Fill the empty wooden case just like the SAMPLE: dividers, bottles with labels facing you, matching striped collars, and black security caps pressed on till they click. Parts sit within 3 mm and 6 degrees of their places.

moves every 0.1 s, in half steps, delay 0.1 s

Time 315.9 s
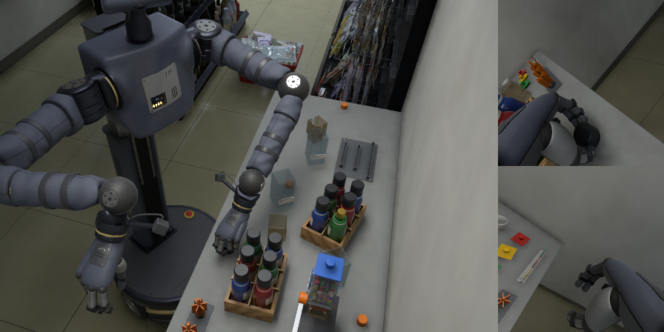C545 R434709366500600500464500407039t515520625i523574625m506574625r490540566l478539560e364667409 L488775446501600500556500583035t515481624i524431625m506432625r490460566l479461559e537688526

L500480500t500490499i500503500m500501499
L502456501t500491498i499505499m500504498r500500497e508466503
L507420500500498500500t500490498i499506498m500505498r500500497l501500498e515440511
L512390501500496500500t501489498i499507498m500506498l500500498e519432521
Re500498500 L525378503500492500500t501488497r500500497l500500498e519428531
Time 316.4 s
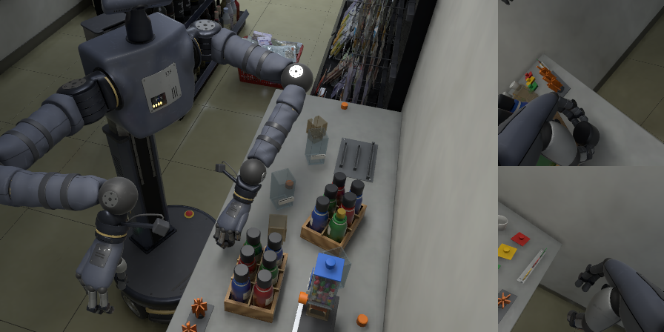C545 R434709366500600500464500407039t515520625i523574625m506574625r490540566l478539560e364667409 L490762446501600500556500583032t515478624i524431625m506431625r490460562l479461556e538681527

L542380503502488501500t501486497i499507498m500506498r500500497l500500498e519428539
L564390504502484501500t502484496i499508498m500507497l500499498e519440546
L582404506500478500500r500499498l500499498e520454554
L601434507500472500500m500507498r500499498e518470553
L615466509500468500500t501484497l500499499e516486549
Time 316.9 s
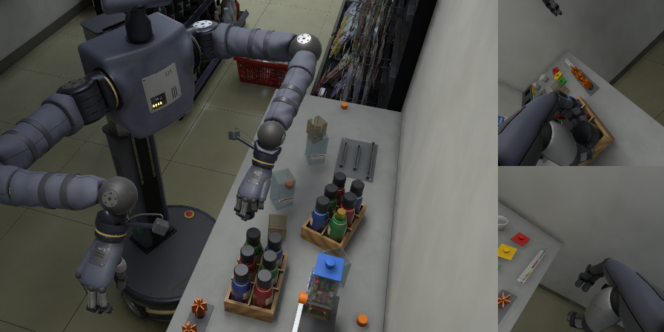C545 R434709366500600500464500407039t515520625i523574625m506574625r490540566l478539560e364667409 L506732447501600500542500591031t515478624i524431625m506431624r490460558l479460552e544664539

L623486508500466500500e514496542
L628496507500466500500r499499499l500499499e511502535
L632500510500464500500e509504529
L631502511500464500500e506504522
L626500510501466498500i498509498r500498499
